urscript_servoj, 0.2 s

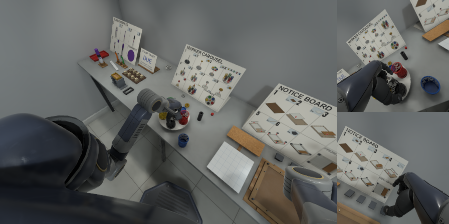R joints 32 54 53 84 5 -104 -53, 418 -580 224, 23 14 -96, 93 -33 17, 41, tips 15 8 124, 15 85 125, 6 44 74, -10 40 66, -21 39 60. L joints 47 19 -57 118 20 -90 6, 442 138 152, -2 -6 -100, -96 28 0, 41, tips 14 -8 124, 15 -85 126, 7 -43 69, -10 -41 60, -22 -40 54. Torso joints 609. Base. Camera 101 28 681, 55 23 -81, 39 -92 0
servoj([0.5598, 0.9385, 0.9219, 1.4674, 0.0869, -1.8166, -0.9189]) # right
rq_move(145) # right
set_thumb([0.015, 0.008, 0.124]) # right
set_index([0.015, 0.085, 0.125]) # right
set_middle([0.006, 0.044, 0.074]) # right
set_ring([-0.010, 0.040, 0.066]) # right
set_little([-0.021, 0.039, 0.060]) # right
servoj([0.8151, 0.3320, -0.9877, 2.0620, 0.3539, -1.5653, 0.1018]) # left
rq_move(145) # left
set_thumb([0.014, -0.008, 0.124]) # left
set_index([0.015, -0.085, 0.126]) # left
set_middle([0.007, -0.043, 0.069]) # left
set_ring([-0.010, -0.041, 0.060]) # left
set_little([-0.022, -0.040, 0.054]) # left
set_torso([0.609])
set_base([0.000, 0.000, 0.0000])

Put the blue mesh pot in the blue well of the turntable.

servoj([0.8102, 0.2554, -0.9986, 2.0945, 0.4271, -1.5707, 0.0632]) # left
rq_move(146) # left
set_thumb([0.015, -0.008, 0.124]) # left
set_middle([0.007, -0.043, 0.073]) # left
set_ring([-0.010, -0.041, 0.064]) # left
set_little([-0.022, -0.040, 0.055]) # left
set_base([0.000, 0.000, -0.0001])
